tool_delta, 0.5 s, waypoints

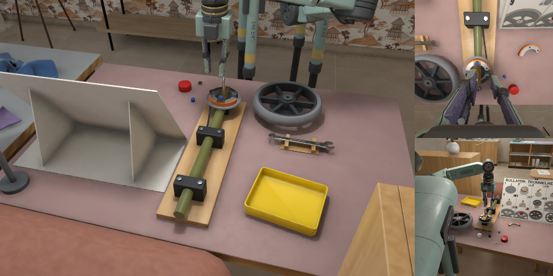R 8 486 838, -1 100 0, -97 -1 26, 26. Base. Camera 1459, -2 66 75, 100 3 0

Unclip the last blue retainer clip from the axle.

R515481563500500500500 B500500500
